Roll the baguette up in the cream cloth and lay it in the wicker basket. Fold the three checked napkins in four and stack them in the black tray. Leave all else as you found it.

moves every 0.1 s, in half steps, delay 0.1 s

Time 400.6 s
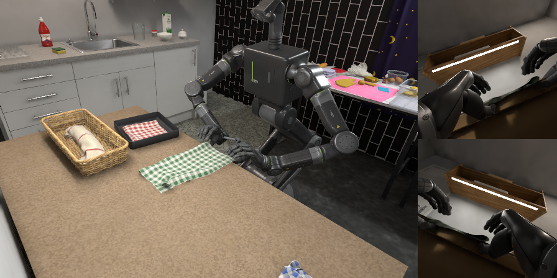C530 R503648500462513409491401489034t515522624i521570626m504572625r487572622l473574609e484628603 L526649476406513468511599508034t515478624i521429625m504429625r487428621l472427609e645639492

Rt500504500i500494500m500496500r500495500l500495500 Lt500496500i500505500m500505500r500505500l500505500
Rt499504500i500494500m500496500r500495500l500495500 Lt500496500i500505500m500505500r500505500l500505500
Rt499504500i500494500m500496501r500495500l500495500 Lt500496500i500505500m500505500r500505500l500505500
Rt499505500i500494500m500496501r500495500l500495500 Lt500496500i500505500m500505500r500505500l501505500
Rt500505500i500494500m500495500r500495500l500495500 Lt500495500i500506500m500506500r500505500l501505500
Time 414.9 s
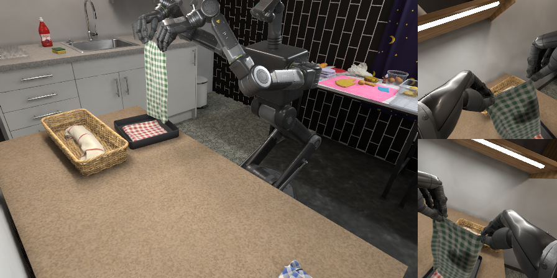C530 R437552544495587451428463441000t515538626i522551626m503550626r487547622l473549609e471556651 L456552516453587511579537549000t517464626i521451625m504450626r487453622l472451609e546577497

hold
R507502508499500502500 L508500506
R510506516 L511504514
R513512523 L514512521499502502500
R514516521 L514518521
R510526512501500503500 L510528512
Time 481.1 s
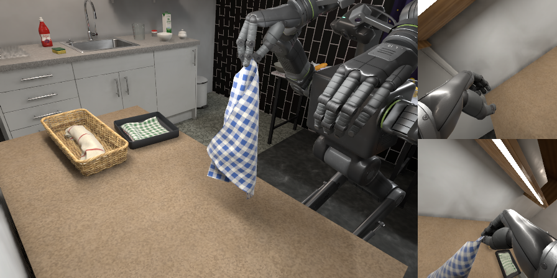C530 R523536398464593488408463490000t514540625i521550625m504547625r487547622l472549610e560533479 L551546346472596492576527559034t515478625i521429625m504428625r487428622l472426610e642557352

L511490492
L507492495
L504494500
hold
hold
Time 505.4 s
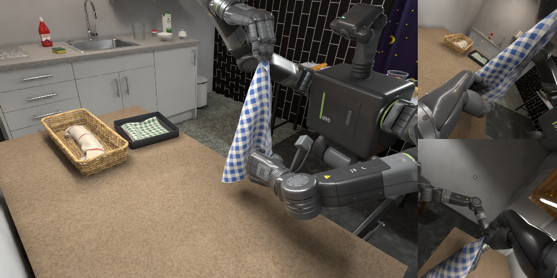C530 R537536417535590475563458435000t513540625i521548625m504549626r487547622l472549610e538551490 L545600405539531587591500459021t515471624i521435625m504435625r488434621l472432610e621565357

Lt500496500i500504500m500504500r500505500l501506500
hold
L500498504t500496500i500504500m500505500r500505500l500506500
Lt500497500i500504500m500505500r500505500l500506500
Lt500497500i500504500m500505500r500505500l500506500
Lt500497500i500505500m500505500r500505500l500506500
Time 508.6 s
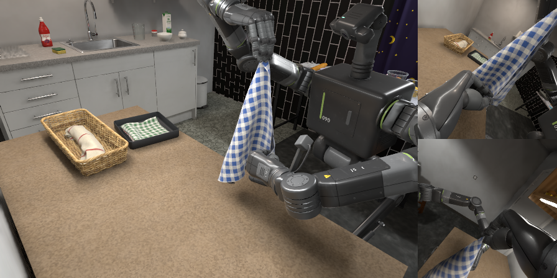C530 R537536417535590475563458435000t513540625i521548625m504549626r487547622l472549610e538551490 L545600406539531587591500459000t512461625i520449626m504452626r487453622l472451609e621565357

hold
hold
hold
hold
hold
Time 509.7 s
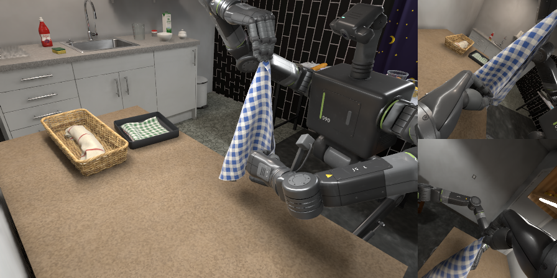C530 R537536417534590474561458433000t513540625i521548625m504549626r487547622l472549610e537552491 L545600404538532587592499460000t512461625i520449626m504452626r487453622l472451609e622564357

R514490503503522499500e481504528 L510480467488492505500
R514488503504524497500 L510478463487492507500
R514488503505526498500 L510476463486492506500
R515490501505526498500 L510478463485492508500
R515490501504526497500 L510478463486492506500
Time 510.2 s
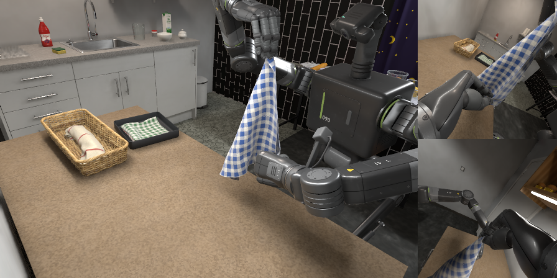C530 R540534417530591472547460422000t513540625i521549625m504549626r487547622l472549610e533553498 L547596396531542585594501466000t512461625i520449626m504452626r487453622l472451609e629560355

R515490501504526497500 L512478463487494507500
R514490503504526500500 L512476463486492506500
R514490503504526500500 L511476465485492508500
R515492501503526499500 L511474465485492508500e525494495
R515494501504526497500 L511476465487494507500
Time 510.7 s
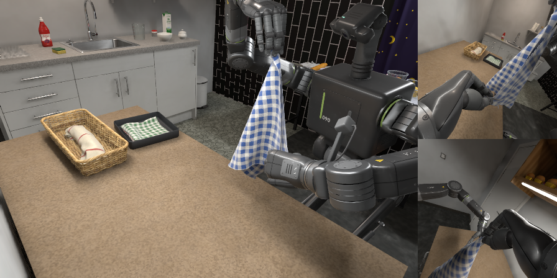C530 R543532416524592470528463411000t513540625i521549625m504548626r487547622l472549610e531552504 L549592386522554581596502472000t512461625i520449626m504452626r487453622l472451609e636556354

R515494501505526498500 L510476463487492507500
R516494499505526498500e505478521 L509474464486492506500
R516496499505526498500 L511474465486492506500
R515496501504524497500 L509476469486494506500
R510498503503514499500 L508484480491496504500
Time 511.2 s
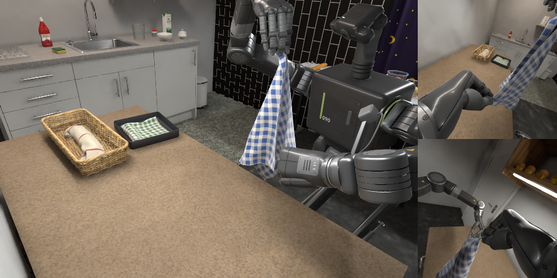C530 R546531415519593469507467406000t513540625i521549625m504548626r487547622l472549610e532549509 L551586376514564576597505478000t512461625i520449626m504452626r487453622l472451609e642554354

R504498502500506500500
hold
hold
L500498504
hold
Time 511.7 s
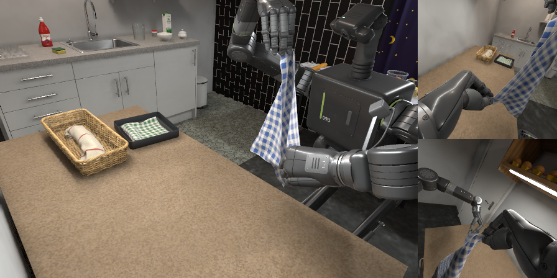C530 R547532415517593468501468405000t513540625i521549625m504548626r487547622l472549610e532547510 L552585373511567573598506479000t512461625i520449626m504452626r487453622l472451609e643553354

hold
hold
hold
hold
hold
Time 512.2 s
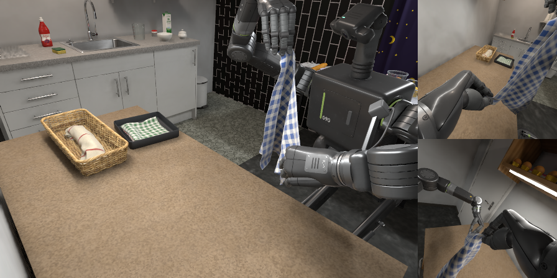C530 R547532415517593468501468405000t513540625i521549625m504548626r487547622l472549610e532547510 L552585373511567573598506479000t512461625i520449626m504452626r487453622l472451609e643553354

hold
hold
hold
hold
hold
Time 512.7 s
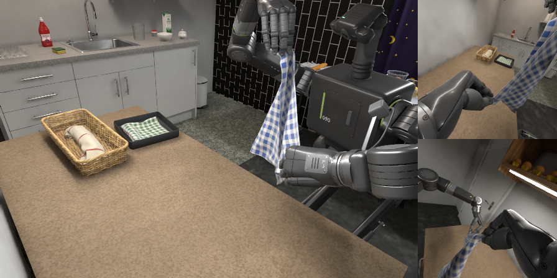C530 R547532415517593468501468405000t513540625i521549625m504548626r487547622l472549610e532547510 L552585373511567573598506479000t512461625i520449626m504452626r487453622l472451609e643553354

hold
hold
hold
hold
hold
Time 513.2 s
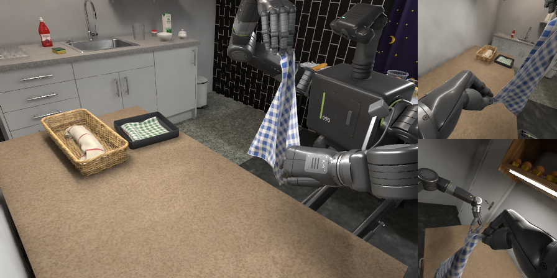C530 R547532415517593468501468405000t513540625i521549625m504548626r487547622l472549610e532547510 L552585373511567573598506479000t512461625i520449626m504452626r487453622l472451609e643553354

hold
hold
hold
hold
hold
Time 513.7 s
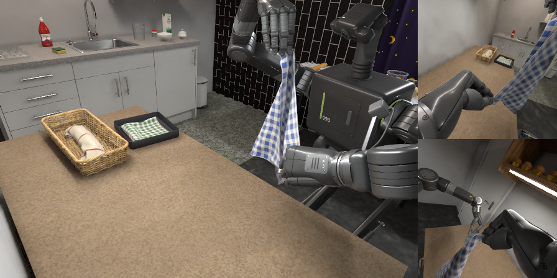C530 R547532415517593468501468405000t513540625i521549625m504548626r487547622l472549610e532547510 L552585373511567573598506479000t512461625i520449626m504452626r487453622l472451609e643553354

hold
hold
hold
hold
hold
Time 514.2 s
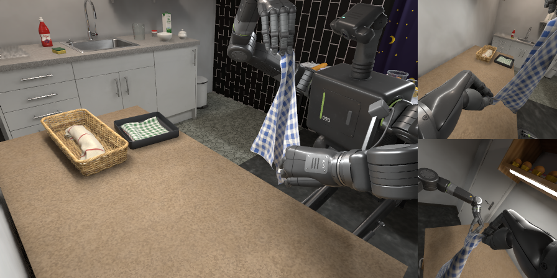C530 R547532415517593468501468405000t513540625i521549625m504548626r487547622l472549610e532547510 L552585373511567573598506479000t512461625i520449626m504452626r487453622l472451609e643553354

hold
hold
hold
hold
hold
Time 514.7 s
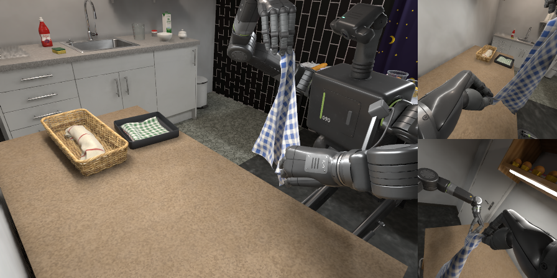C530 R547532415517593468501468405000t513540625i521549625m504548626r487547622l472549610e532547510 L552585373511567573598506479000t512461625i520449626m504452626r487453622l472451609e643553354

hold
hold
hold
hold
hold
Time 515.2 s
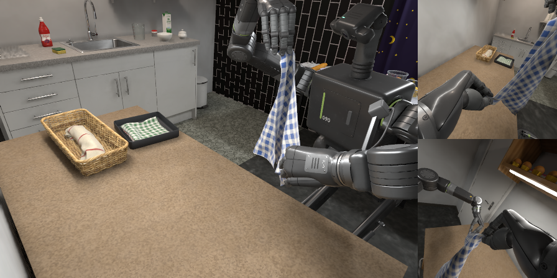C530 R547532415517593468501468405000t513540625i521549625m504548626r487547622l472549610e532547510 L552585373511567573598506479000t512461625i520449626m504452626r487453622l472451609e643553354

hold
hold
hold
hold
hold
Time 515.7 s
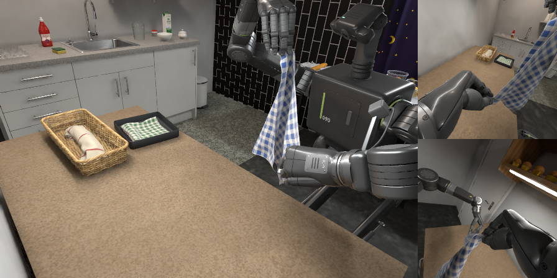C530 R547532415517593468501468405000t513540625i521549625m504548626r487547622l472549610e532547510 L552585373511567573598506479000t512461625i520449626m504452626r487453622l472451609e643553354

hold
hold
hold
hold
hold
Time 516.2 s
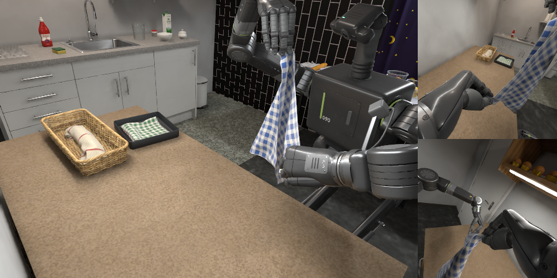C530 R547532415517593468501468405000t513540625i521549625m504548626r487547622l472549610e532547510 L552585373511567573598506479000t512461625i520449626m504452626r487453622l472451609e643553354

hold
hold
hold
hold
hold
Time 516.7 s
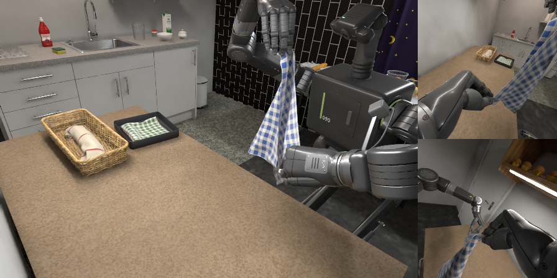C530 R547532415517593468501468405000t513540625i521549625m504548626r487547622l472549610e532547510 L552585373511567573598506479000t512461625i520449626m504452626r487453622l472451609e643553354

hold
hold
hold
hold
hold
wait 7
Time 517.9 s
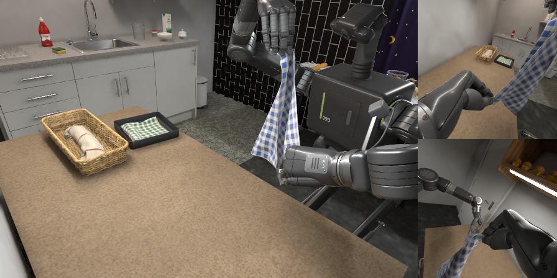C530 R547532415517593468501468405000t513540625i521549625m504548626r487547622l472549610e532547510 L552585373511567573598506479000t512461625i520449626m504452626r487453622l472451609e643553354

hold
hold
hold
hold
hold
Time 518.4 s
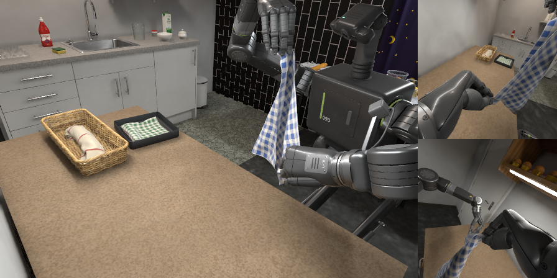C530 R547532415517593468501468405000t513540625i521549625m504548626r487547622l472549610e532547510 L552585373511567573598506479000t512461625i520449626m504452626r487453622l472451609e643553354

hold
hold
hold
R503496504500502500500 L502496501
R508496502503510499500 L505490489495496502500
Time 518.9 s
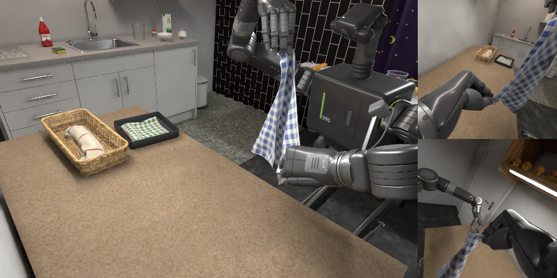C530 R547532415517593468501468405000t513540625i521549625m504548626r487547622l472549610e532547510 L552585373511567573598506479000t512461625i520449626m504452626r487453622l472451609e643553354

R513496500504518500500 L508482475490494506500
R516498499507524499500 L510474467487492507500e520502497
R516500499505526498500 L511474465487492507500e518504496
R515502497505526498500 L510474467486492506500
R515502497504526500500 L510474467485492508500
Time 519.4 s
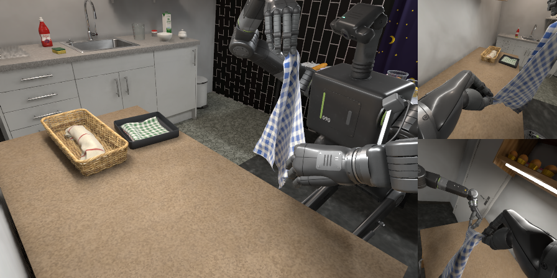C530 R550532414514594470487472405000t513540625i521549625m504548626r487547622l472549610e534543511 L553581367505572569598508484000t512461625i520449626m504452626r487453622l472451609e647553353

R515502497504526500500 L509474469485492508500
R517504497504526500500 L509474469486492506500
R515506497505526498500 L509476469486492506500
R515506497505526498500 L511474470486492506500
R516506495504526497500 L511476470487492507500
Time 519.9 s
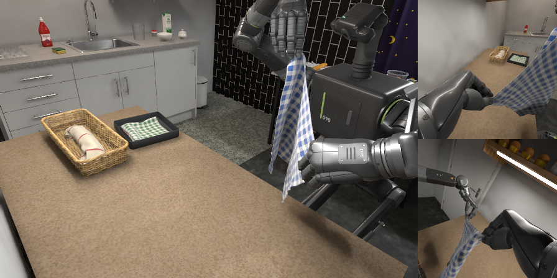C530 R553533412508596471466476409000t513540625i521549625m504548626r487547622l472549610e538538511 L555576358497580560599512489000t512461625i520449626m504452626r487453622l472451609e651550354

R517506493503526499500 L510474471487492507500e514504498
R516508495504526500500e525474490 L510476471486492506500e513506497
R516510495505526498500e527472487 L510474471485492508500
R515510492505526498500 L509472473485492508500
R515512492504526500500 L509474473486492506500
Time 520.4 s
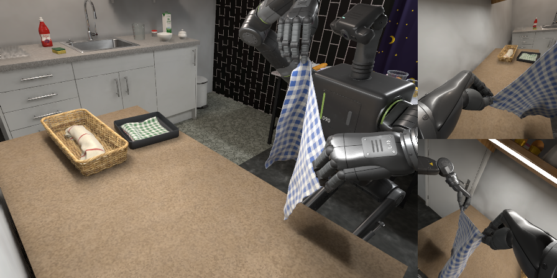C530 R557536410503597474446480418000t514540625i521549625m504548626r487547622l472549610e543532509 L557571350488586549598517494000t512461626i520449626m504452626r487453622l472451609e655550354

R515512492504526500500 L509476473486492506500
R515512492505526498500 L509476473487492507500
R516512490505524498500 L508476475487492507500e513508497
R517514489504524500500 L510474476486492506500
R514516489504526500500 L510476476486492506500
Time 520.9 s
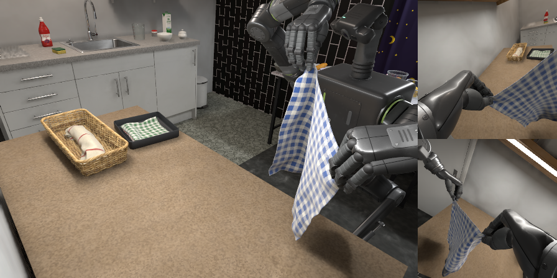C530 R560539407499598478429484431000t514540625i521549625m504548626r487547622l472549610e550527503 L559565342480590538597522499000t513461626i520449626m504452626r487453622l472451609e658549354

R514516489505526498500 L509474478485492508500
R514516489505526498500 L509476478485492508500
R517516489504526500500e538486466 L509476478486492506500
R516516486504526500500e545482469 L509476478486492506500e509508496
R516516486505526498500e551480470 L510476480487492507500
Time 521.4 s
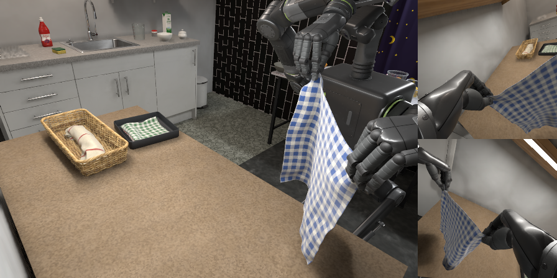C530 R563544404495598483416487448000t514540625i521549625m504548626r487547622l472549610e557524496 L561560335472593525596528502000t513461626i520449626m504452626r487453622l472451609e661549354

R514518487505526498500e549486467 L510476480487492507500
R514518485504526500500 L510476480486492506500
R514516485503524499500 L509476482486494506500
R514516487503522499500 L507478486487494507500
R512514490503518499500 L506480488490494506500
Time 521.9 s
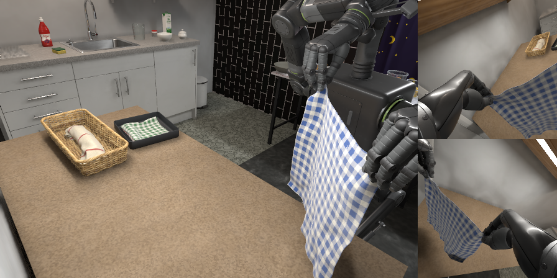C530 R567549400493599489406489467000t514540625i521549625m504548626r487547622l472549610e568521488 L563555328466593513594533505000t513461626i520449626m504452626r487453622l472451609e664550354

R511510492503516499500 L505484491491494504500
R507506495503512499500 L505488494494496504500e505512496
R504504497 L504490497495498502500e500512496
R502502501500504500500
hold
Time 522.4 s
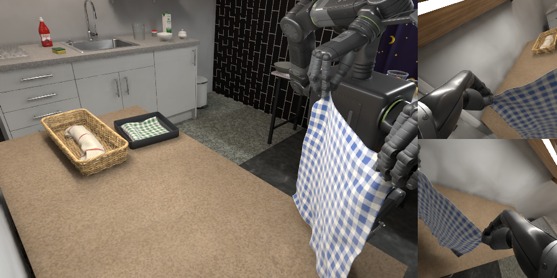C530 R569552397493599492403491478000t514540625i521549625m504547626r487547622l472549610e573523482 L564552325462592505593537506000t513461626i520449626m504452626r487453622l472451609e665551354

hold
hold
hold
hold
hold
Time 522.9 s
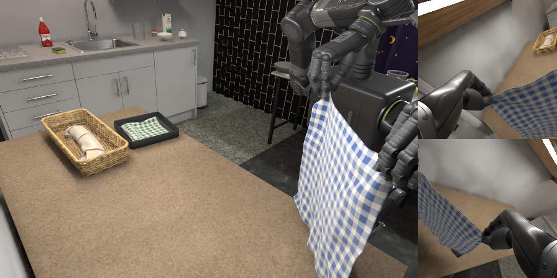C530 R569552397492599492403491479000t514540625i521549625m504547626r487547622l472549610e573523481 L563552325462593505593537506000t513461626i520450626m504452626r487453622l472451609e665551354

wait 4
R501498503
B500500497
B500500489
B500499478
B501499465
B501498454
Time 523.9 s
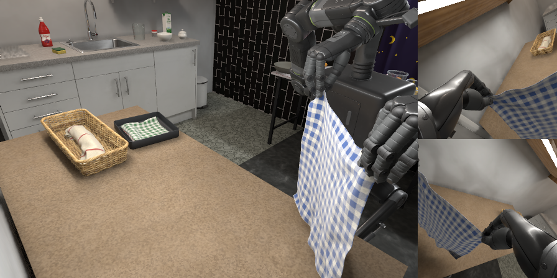C530 R565552400492599492402491483000t514540625i521549625m504547626r487547622l472549610e573523483 L557552329463592507593537502000t513461626i520450626m504452626r487453622l472451609e661551353

B501498444
B501498436
B501498428
B501498424
B501497421
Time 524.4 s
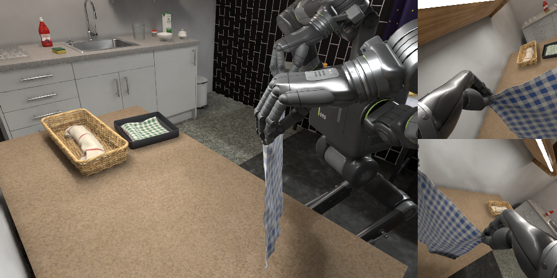C530 R547552420491599494401491506000t514540625i521549625m504547626r487547622l472549610e573523498 L523552352465593515591537481000t512461626i520450626m504452626r487453622l472451609e633551353

B501497419
B501497420
B501498423
B500498427
B500498435
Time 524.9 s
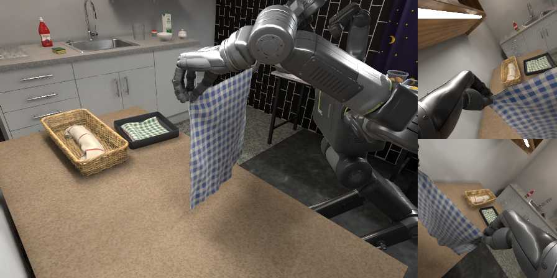C530 R532552451489599497406491534000t514539625i521549625m504547626r487547622l472549610e580523518 L490552393471593524582537456000t512461625i520450626m504452626r487453622l472451609e595551362

B501498442
B501499451
B501499463
B500499475
B500499487
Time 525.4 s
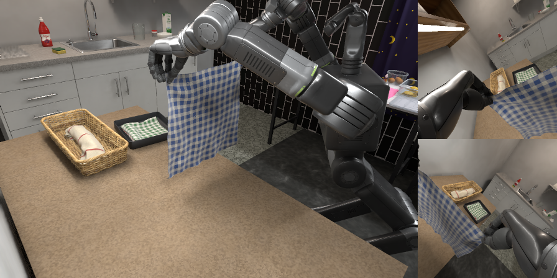C530 R527552471489599499414491550000t514539625i521549625m504547626r487547622l472549610e587523530 L475552422476593529573537442000t512461625i520450626m504452626r487453622l472451609e571551374

hold
hold
hold
hold
hold
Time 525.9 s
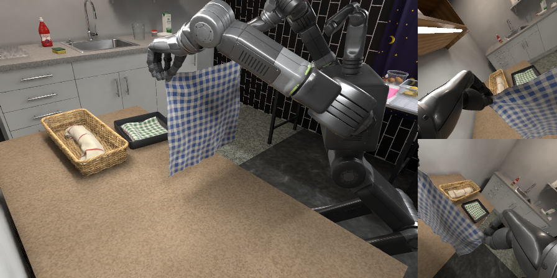C530 R528552473489599499415491551000t514539625i521549625m504547626r487547622l472549610e588523532 L474552424476593529572537441000t512461625i520450626m504452626r487453622l472451609e568551376

hold
hold
hold
hold
hold
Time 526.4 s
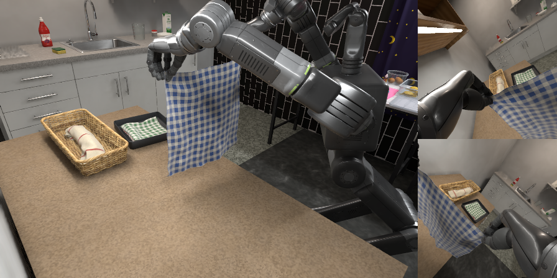C530 R528552473489599499415491551000t514539625i521549625m504547626r487547622l472549610e588523532 L474552424476593529572537441000t512461625i520450626m504452626r487453622l472451609e568551376

hold
hold
hold
hold
hold
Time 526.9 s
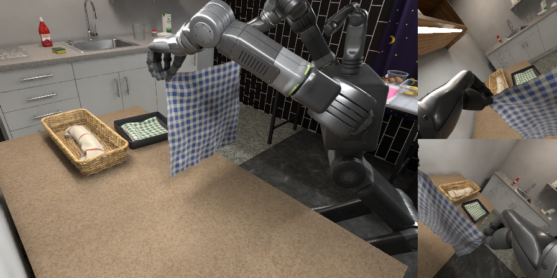C530 R528552473489599499415491551000t514539625i521549625m504547626r487547622l472549610e588523532 L474552424476593529572537441000t512461625i520450626m504452626r487453622l472451609e568551376

hold
hold
hold
hold
hold
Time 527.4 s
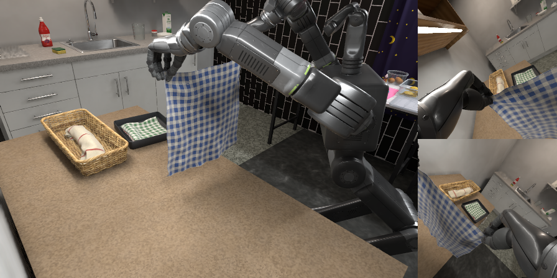C530 R528552473489599499415491551000t514539625i521549625m504547626r487547622l472549610e588523532 L474552424476593529572537441000t512461625i520450626m504452626r487453622l472451609e568551376

hold
hold
hold
hold
hold
